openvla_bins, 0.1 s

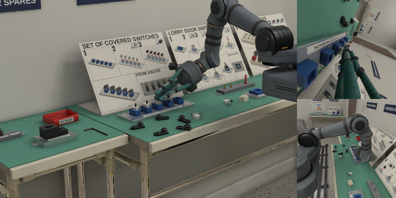R 41 -12 1936, -73 52 -44, 39 -20 -90, 16. Base. Camera 601, -2 -96 -28

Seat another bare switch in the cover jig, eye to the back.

134 124 129 134 126 128 32 128 128 128
